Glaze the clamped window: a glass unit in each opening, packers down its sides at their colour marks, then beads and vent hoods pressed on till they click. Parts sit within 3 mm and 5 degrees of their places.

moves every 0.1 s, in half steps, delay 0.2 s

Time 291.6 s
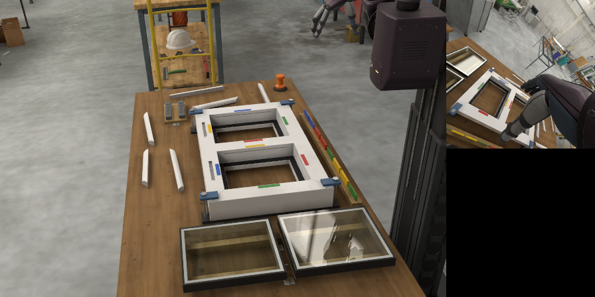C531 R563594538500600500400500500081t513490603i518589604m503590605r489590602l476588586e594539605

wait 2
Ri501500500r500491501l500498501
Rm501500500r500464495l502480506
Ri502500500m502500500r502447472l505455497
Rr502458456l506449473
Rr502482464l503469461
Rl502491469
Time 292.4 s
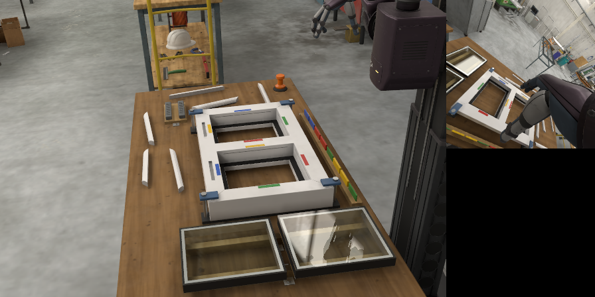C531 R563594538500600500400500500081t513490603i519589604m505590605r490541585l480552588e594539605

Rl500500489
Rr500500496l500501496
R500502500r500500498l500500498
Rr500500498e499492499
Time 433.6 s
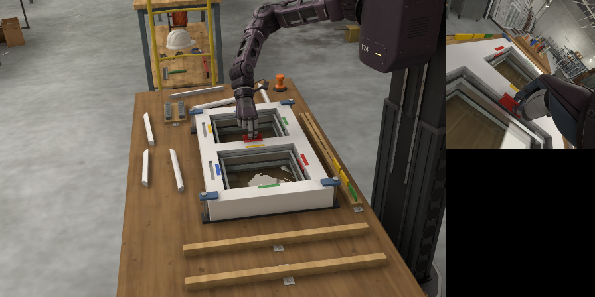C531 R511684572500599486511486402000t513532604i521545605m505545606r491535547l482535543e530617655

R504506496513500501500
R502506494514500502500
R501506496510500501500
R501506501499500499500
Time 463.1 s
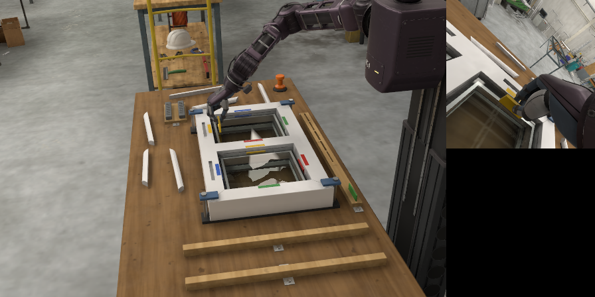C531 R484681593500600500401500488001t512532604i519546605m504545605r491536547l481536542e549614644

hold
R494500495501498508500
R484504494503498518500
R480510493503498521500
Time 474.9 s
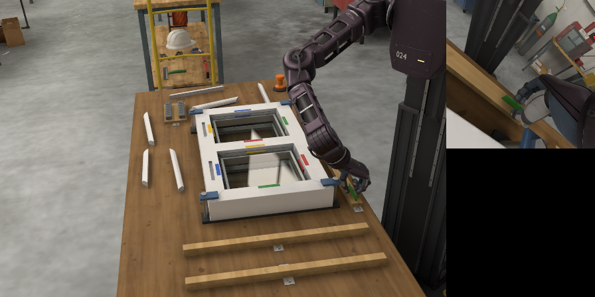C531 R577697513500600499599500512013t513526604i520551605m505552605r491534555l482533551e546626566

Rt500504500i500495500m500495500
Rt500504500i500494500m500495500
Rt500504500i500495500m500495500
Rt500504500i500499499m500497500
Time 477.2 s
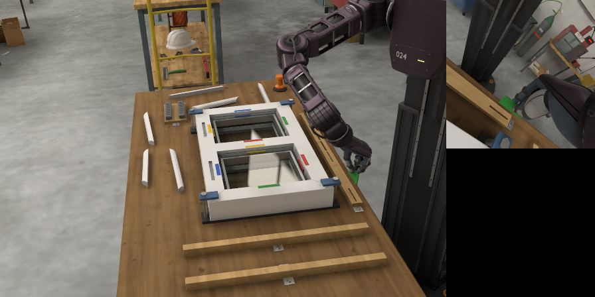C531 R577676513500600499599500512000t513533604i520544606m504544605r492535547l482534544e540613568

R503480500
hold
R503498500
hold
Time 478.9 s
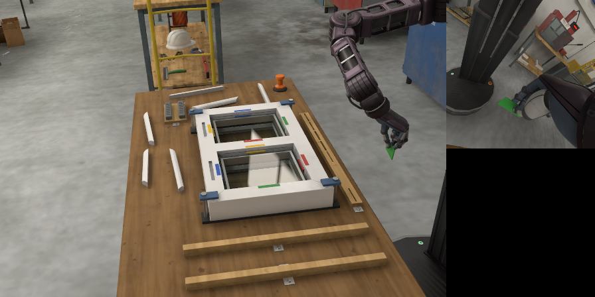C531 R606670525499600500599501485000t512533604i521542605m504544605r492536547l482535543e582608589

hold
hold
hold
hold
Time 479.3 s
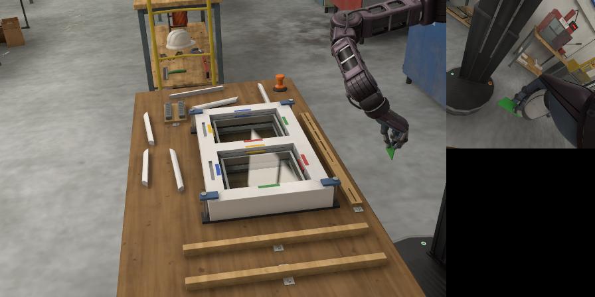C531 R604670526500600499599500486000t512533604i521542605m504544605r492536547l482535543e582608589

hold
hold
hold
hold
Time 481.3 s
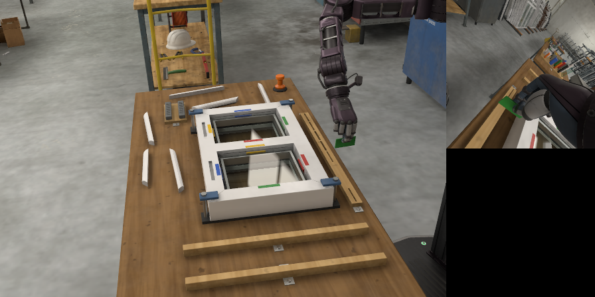C531 R573670538499600500507500400000t512533604i519543605m504544605r492536547l482535543e582596619

R446500522500572500500e504504517
R445500520500572500500
R443498522500572500500
R443498522500574500500
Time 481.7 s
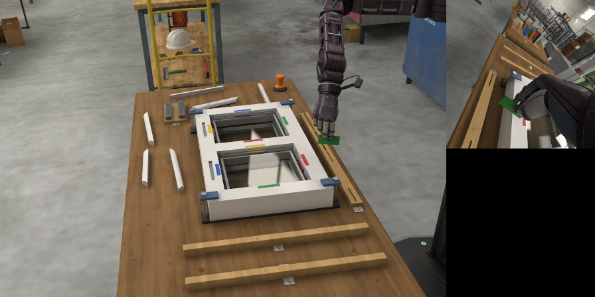C531 R560670543500600500454500411000t512533604i519543605m504544605r492536547l482535543e583596622

R443498522500574500500
R443498522499572501500
R445500520499572501500e496512483
R446506522501570501500
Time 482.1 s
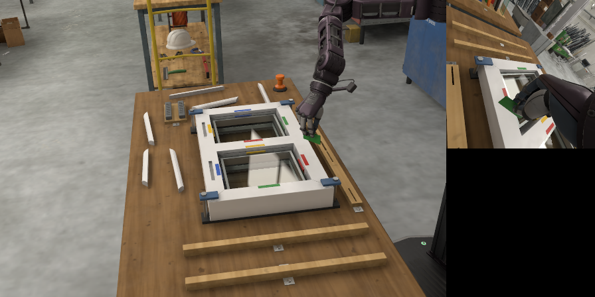C531 R550670547500600500420500439000t512533604i519543605m504544605r492536547l482535543e583601623

R449522519501568501500t502517493i498490496
R456538517500558500500
R472546510500536500500
R490542505500516500500
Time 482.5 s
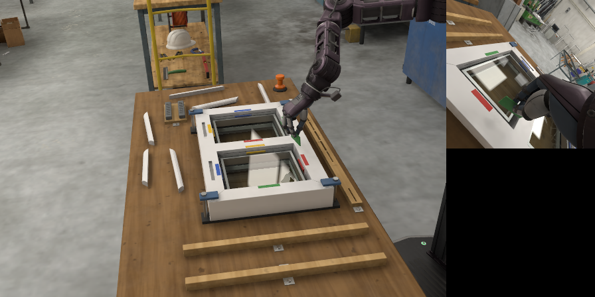C531 R539674552500600500402500481000t512533604i520543605m504544605r492536547l482535543e582605617

R503526500i496489495m500492495
hold
hold
Ri499490496
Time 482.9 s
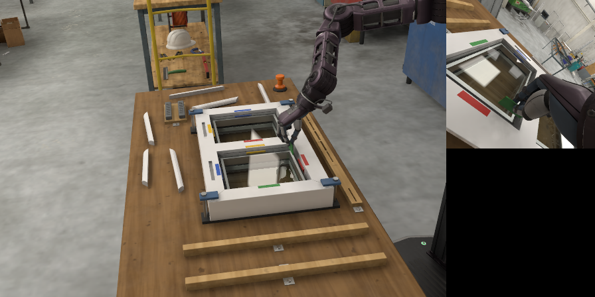C531 R538680552500600500401500488000t512533604i519543606m504544605r492536547l482535543e582609614

R501498499501500501500
R511500499505502507500
R524504500512504513500i496489495
R531508501514506515500e499502486
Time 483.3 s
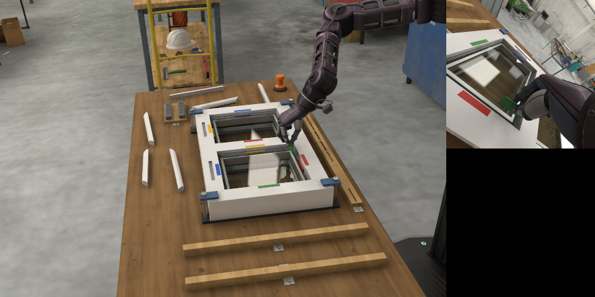C531 R538680552499600501401499488000t512533604i521542605m504544605r492536547l482535543e582609614

R530508500512506513500
R521508500508504509500i498490496
R513508501
R504508501
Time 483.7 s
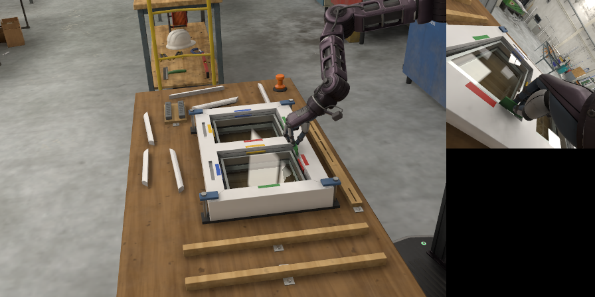C531 R543682553490599509401490492000t512533604i519543606m504544605r492536547l482535543e582610611

R501508499
R503504497
R502500494
R504498493
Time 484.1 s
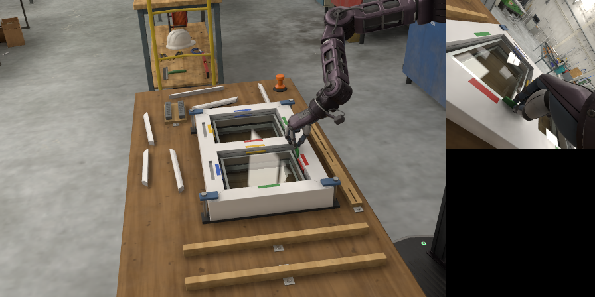C531 R543683553490599509401491492000t512533604i520543606m504544605r492536547l482535543e582611611

R504498493
R502498494
R502498494
hold
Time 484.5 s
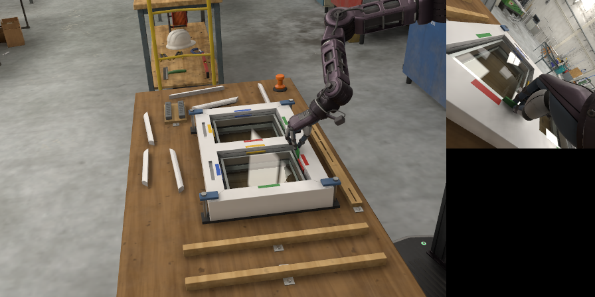C531 R543683552490599509401491492000t512533604i520543606m504544605r492536547l482535543e582612610

hold
hold
R501492501
R500482503
R499462504494500495500
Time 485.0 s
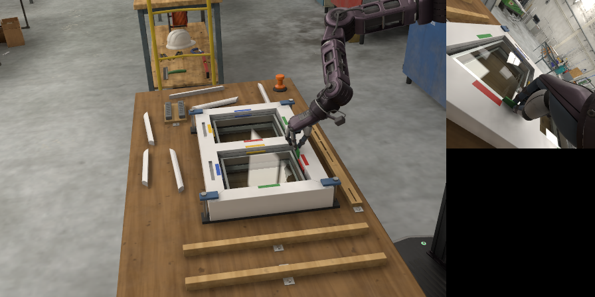C531 R543683552490599509401491492000t512533604i520543606m504544605r492536547l482535543e582611610

R499446501489500488500
R499442501486498485500
R500448500488498487500e500464527
R501468501
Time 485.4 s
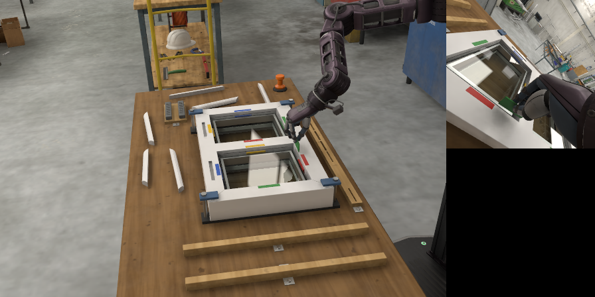C531 R542674552496600503400496492000t512533604i520543606m504544605r492536547l482535543e582607615

R501486499497500497500
hold
hold
R503498500t502517493i497489495m501492496
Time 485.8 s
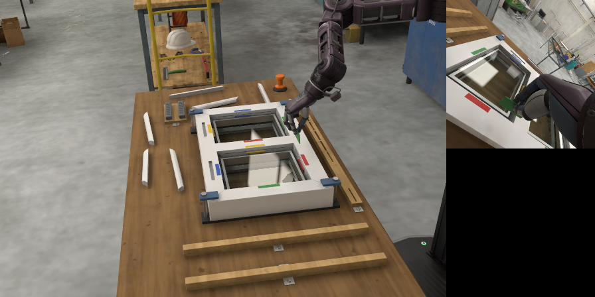C531 R542670552500600500400500491000t512533604i520543606m504544605r492536547l482535543e582603617

B501497503
R504498498 B506490512
Ri499490496m499494497 B512480525
B519469538
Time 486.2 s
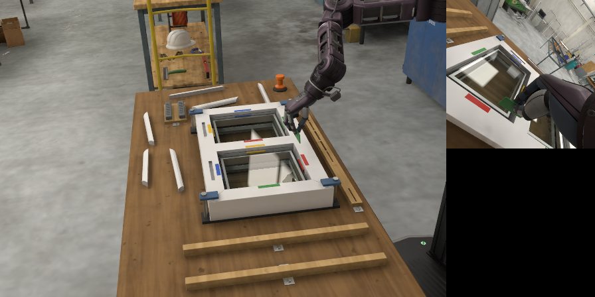C531 R542670550499600500401499489000t511533604i518543605m506544605r492536547l482535543e580603617

B525459550
Ri497490495m500492496 B530451559
B534445566
B535443570
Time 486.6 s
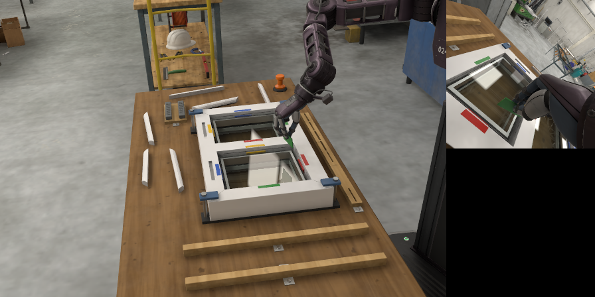C531 R531670542499600500403499477000t511533604i520542605m505545605r492536547l482535543e561603612

B537442572
B536444570
Rt504517493i499491496m498493496 B535446567
B530452560
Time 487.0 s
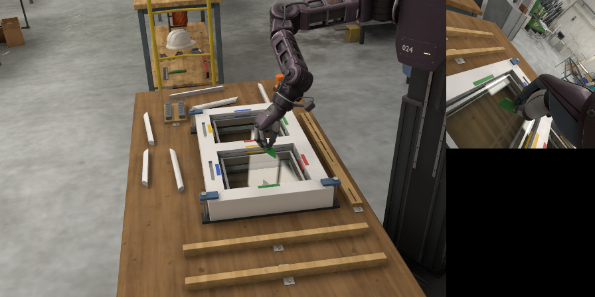C531 R517670527500600500409499458000t511533604i519542605m507545605r492536547l482535543e532603601

B526458552
Ri497490496m499491496 B519467540
B514477528
B506489514
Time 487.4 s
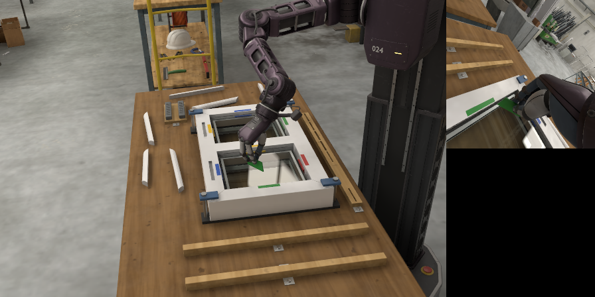C531 R508670512500600500417500444000t512533604i521542605m505545606r492536547l482535543e513603589

hold
hold
hold
hold
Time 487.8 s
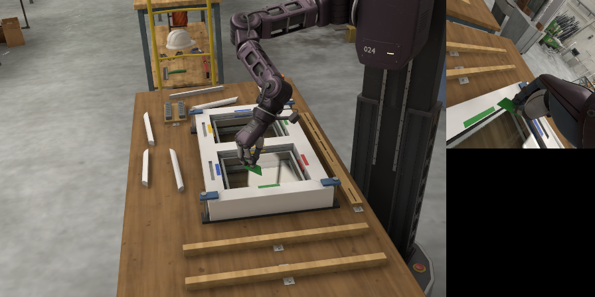C531 R508670511499600500418499443000t512533604i521542605m505545606r492536547l482535543e510603586

hold
hold
hold
hold
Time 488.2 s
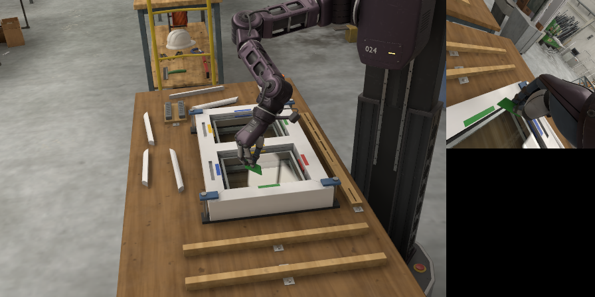C531 R508670511500600500418500443000t512533604i521542605m505545606r492536547l482535543e510603587

R509498502500482500500
R513498506500464500500t505517493i496490495m499491494
R519500509500448500500
R523500510500438500500
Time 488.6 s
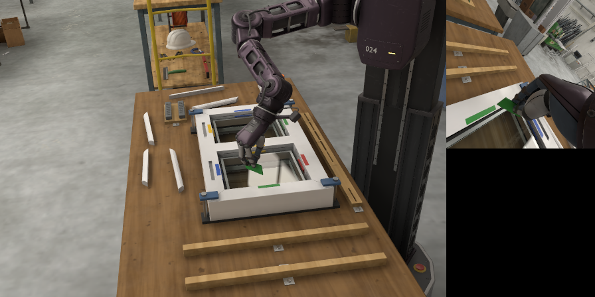C531 R509670511500600500425500434000t512533604i522541605m505545605r492536547l482535543e509603589

R525498508500432500500e491484532
R525498508500432500500e492478527
R525498508500432500500e494476522
R525502508500434500500e496476510
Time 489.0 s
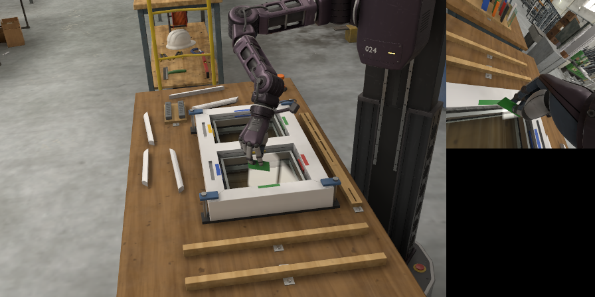C531 R513670513500600500466500406000t513532604i523541605m504544605r492536547l482535543e507601595

R523516510500434500500e499480499
R522536509500440500500
R514546505500460500500
R507548501500482500500
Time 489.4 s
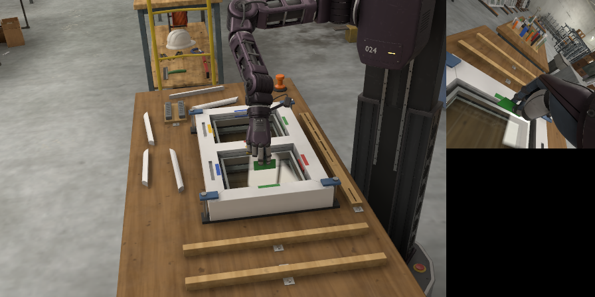C531 R517675515500600500507500400000t513532604i523541605m504544605r492536547l482535543e507597596

R504534501
hold
hold
R504498501
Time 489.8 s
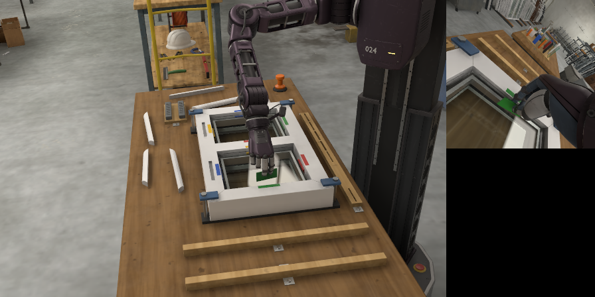C531 R518680515500600500512500401000t513532604i523541605m504544605r492536547l482535543e507601594

hold
R504500498496502502500
R504502493489506501500
R505504488482512500500
R506506484477518499500
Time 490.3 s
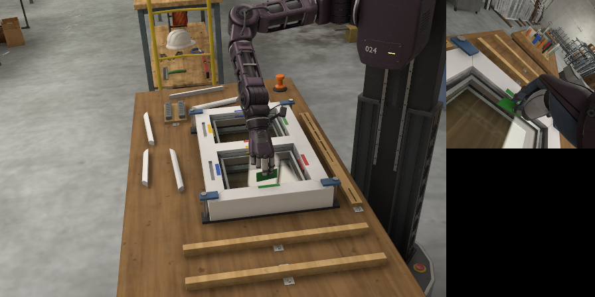C531 R518681514500600497510497401000t513532604i523541605m504544605r492536547l482535543e507602594

R506506484477518499500
R503506484482514500500
R502508489489508501500
R502510494
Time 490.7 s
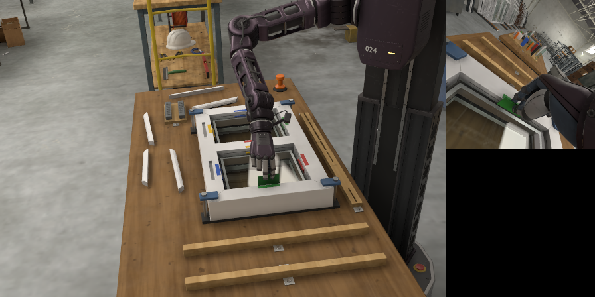C531 R518682510500598482498482402000t513532604i523541605m504544605r492536547l482535543e508613600

R503510497
R503510500499500501500
R501510499501500501500
R503510497509500502500t504519492m501492496
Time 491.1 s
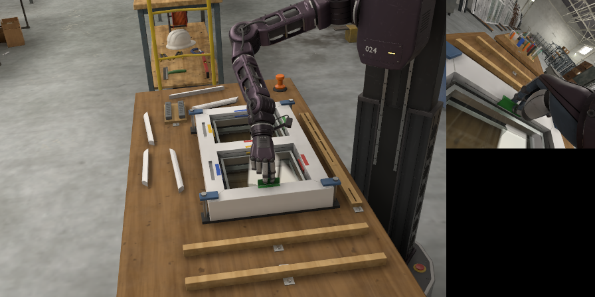C531 R519684510499598480498480402000t513532604i522541605m504544604r492536547l482535543e508616600

R502508494514500502500
R502508494514500502500
R501508499506500500500i494490495m499494497
R502504504493500499500
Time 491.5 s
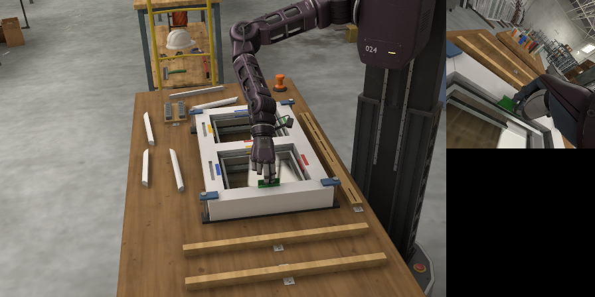C531 R519684509498599487498487401000t513532604i523541605m506544605r492536547l482535543e509614597

R502500507483500498500
R501500508480500498500t505518492i497491496m500492496
R502500507480500498500
R502500507480500498500
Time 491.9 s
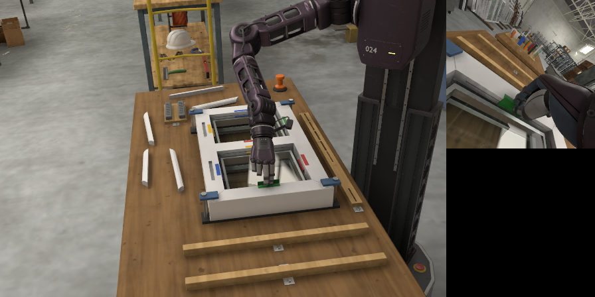C531 R518685510499598479498479402000t512533604i519543605m505545605r492536547l482535543e509618601

R502500507480500498500
R502500507483500498500i499491496m498493496
R502500504487500499500
hold
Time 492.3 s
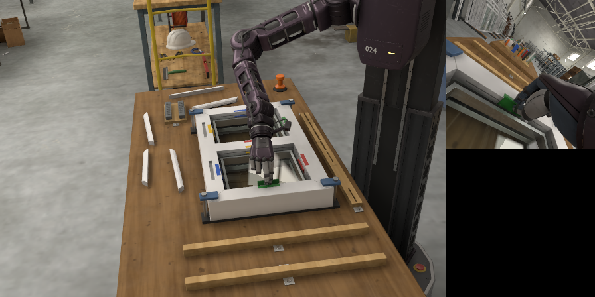C531 R518685511501594466497466406000t513534604i518543605m507545605r492536547l482535543e510625608

R501500501m499491496
hold
hold
hold
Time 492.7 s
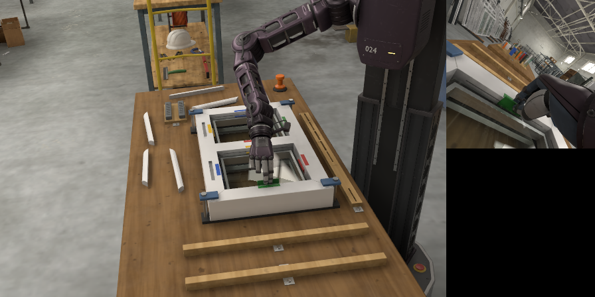C531 R518685511501593464497464407000t513534603i519543605m506545605r492536547l482535543e511626610

hold
hold
hold
R505498494500500503500t503514494i499492497m498493496
R506498487501500508500t503512496i499493498m498494497
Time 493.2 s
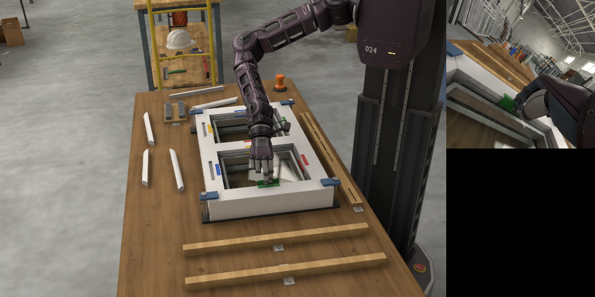C531 R518685511501593464497464407000t513534603i519543605m507545606r492536547l482535543e511626610

R505498483t503511496i499494498
R503498484t502508498i499495498m500495498
R502498486t501504499i500499500m500499500
R503500484t500501499i500502500m500502500
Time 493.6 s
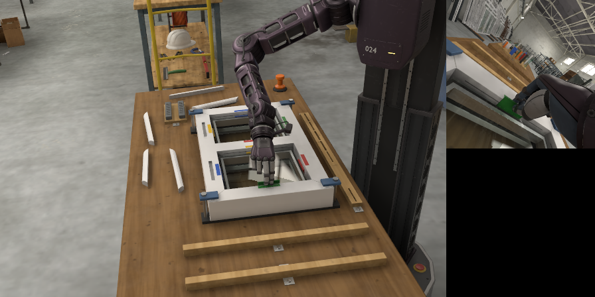C531 R519685510497593464498464407000t513532604i520542606m505545605r492536547l482535543e511627608

R503502484t500500499i500505500m500504500
R502504486t501505498i500501500m500501500
R501506487500500500500t501505498i501505500m500502500
R502506489t502504498i501509500m500506500
